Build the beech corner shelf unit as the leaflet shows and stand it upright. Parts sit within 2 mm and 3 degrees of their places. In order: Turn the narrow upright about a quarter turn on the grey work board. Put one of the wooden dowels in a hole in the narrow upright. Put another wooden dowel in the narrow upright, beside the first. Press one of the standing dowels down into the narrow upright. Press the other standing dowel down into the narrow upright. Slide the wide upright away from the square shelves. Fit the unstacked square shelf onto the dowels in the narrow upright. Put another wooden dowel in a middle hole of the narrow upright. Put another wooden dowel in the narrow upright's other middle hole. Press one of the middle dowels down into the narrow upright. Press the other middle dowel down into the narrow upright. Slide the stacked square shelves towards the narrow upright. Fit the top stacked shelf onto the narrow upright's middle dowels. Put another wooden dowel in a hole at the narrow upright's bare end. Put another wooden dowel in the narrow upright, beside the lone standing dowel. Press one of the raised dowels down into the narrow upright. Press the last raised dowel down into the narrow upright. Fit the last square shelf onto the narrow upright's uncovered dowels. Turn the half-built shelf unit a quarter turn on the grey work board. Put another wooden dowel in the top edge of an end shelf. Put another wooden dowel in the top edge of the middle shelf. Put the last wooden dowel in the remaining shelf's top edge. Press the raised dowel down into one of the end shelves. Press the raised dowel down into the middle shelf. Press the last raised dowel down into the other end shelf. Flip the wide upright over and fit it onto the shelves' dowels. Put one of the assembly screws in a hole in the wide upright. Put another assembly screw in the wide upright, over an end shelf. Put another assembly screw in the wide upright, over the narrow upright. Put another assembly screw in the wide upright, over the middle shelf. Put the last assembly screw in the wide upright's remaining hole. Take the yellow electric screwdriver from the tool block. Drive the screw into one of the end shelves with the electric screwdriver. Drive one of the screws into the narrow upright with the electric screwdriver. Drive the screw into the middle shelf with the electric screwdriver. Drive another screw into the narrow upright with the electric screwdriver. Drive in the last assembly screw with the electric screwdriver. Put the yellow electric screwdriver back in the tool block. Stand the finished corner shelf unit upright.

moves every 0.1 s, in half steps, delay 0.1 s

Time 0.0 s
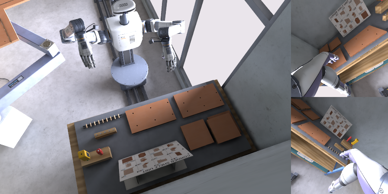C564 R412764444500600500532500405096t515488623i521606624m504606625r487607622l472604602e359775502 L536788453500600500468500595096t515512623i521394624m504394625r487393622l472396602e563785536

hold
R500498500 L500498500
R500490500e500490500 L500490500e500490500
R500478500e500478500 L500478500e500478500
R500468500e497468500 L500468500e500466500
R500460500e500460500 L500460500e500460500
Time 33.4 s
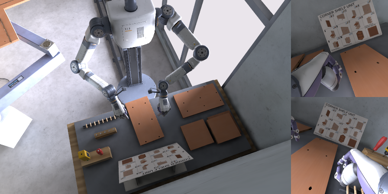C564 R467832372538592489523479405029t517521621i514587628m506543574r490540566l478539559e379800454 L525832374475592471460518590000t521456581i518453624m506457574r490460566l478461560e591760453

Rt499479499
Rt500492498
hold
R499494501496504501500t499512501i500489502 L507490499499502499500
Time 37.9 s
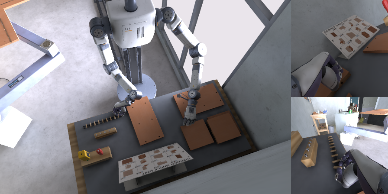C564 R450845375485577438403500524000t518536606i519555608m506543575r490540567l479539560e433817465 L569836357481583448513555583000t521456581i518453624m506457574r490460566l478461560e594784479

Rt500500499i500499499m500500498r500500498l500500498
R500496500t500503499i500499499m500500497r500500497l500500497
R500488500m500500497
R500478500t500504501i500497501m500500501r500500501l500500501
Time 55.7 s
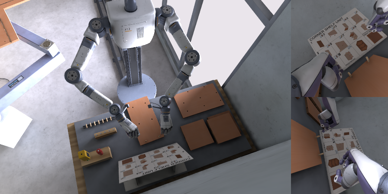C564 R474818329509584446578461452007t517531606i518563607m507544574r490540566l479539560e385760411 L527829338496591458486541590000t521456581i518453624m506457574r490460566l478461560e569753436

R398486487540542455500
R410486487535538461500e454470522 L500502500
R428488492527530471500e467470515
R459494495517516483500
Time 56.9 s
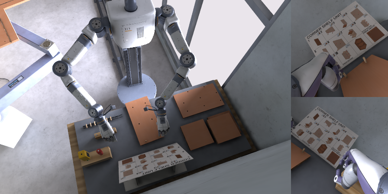C564 R451815326526592470542461418007t517531606i518563607m507544574r490540566l479539560e374753416 L525831338497591459483540590000t521456581i518453624m506457574r490460566l478461560e567754435

hold
Rt502501501i500502501
Rt520510503i499513508m499501512r500499503
Rt539527498i500544510m497521541r499504528l500499510
Rt545544485i502569494m497570549r495541553l494514536
Rt529554472i509564482m499602519r492586541l483552542
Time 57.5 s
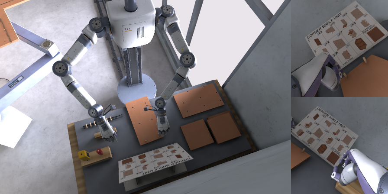C564 R451815326526592470542461418010t545545609i517590619m505550602r491539582l479538565e374753416 L525831338497591459483540590000t521456581i518453624m506457574r490460566l478461560e567754435

Rt505550467i508534484m501586492r490599504l480578519
Rt491534476i507511492m501544480r497569479l483567494
Rt487516489i502500499l494530488
Rt493499502i496484513m499486509r502502498l499508493
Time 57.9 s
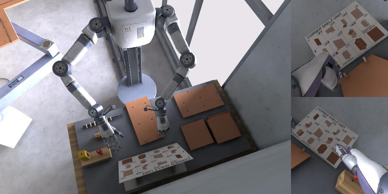C564 R451815326526592470542461418027t561602574i526639601m504647608r481640602l459614594e374753416 L525831338497591459483540590000t521456581i518453624m506457574r490460566l478461560e567754435

Rt494482512i491453526m499443518r503462520l502488507
Rt488467514i492424524m501405492r506414508l510452511
Rt476456507i496428511m502414460r507407472l517426486
Rt471458496i499455500m502452454r505437448l516438462
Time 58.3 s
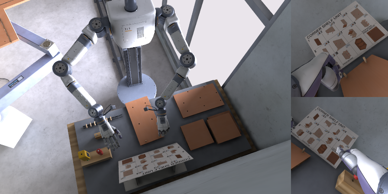C564 R451815326526592470542461418000t549581587i517583629m505571618r486581618l464586604e374753416 L525831338497591459483540590000t521456581i518453624m506457574r490460566l478461560e567754435

Rt478470494i501478496r503478461l512471458
Rt487485495i500493498
Rt496496499i501495499m500500494r500500494
Rt497498499l500500498 L500502500
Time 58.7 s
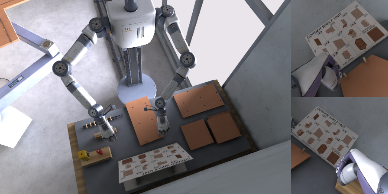C564 R451815326526592470542461418000t523546581i517550625m506544579r490540571l477539561e374753416 L525831338497591459483540590000t521456581i518453624m506457574r490460566l478461560e567754435

Ri500498500 L501506499
Rr500500499 L501514499
L500520500
L500526500
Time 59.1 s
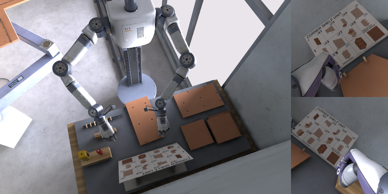C564 R451815326526592470542461418000t521544580i517547624m506544574r490540566l478539560e374753416 L525833338497591459483540590000t521456581i518453624m506457574r490460566l478461560e566756435

L500526500
Ri500499500 L500532503i499499500
L500540500
R501504496500502500500i500500501 L500542500
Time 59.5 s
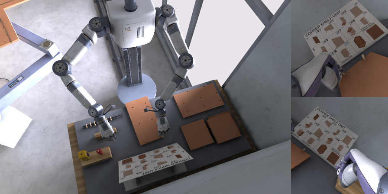C564 R451814327526592470542461418000t521544580i517548624m506544574r490540566l478539560e374753416 L525835338497591458483541590000t521456581i517453624m506457574r490460566l478461560e565759436

L501538501504500499500i499498501
L501538501
hold
hold
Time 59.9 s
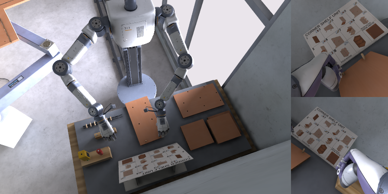C564 R451814327526591469541460418000t521544580i517547624m506544574r490540566l478539560e374754417 L525836338498591458483541590000t521456581i517452625m506457574r490460566l478461560e564760436

Li500501500
L503532500e490506498
L503520500e497496497
L501504499e503490497
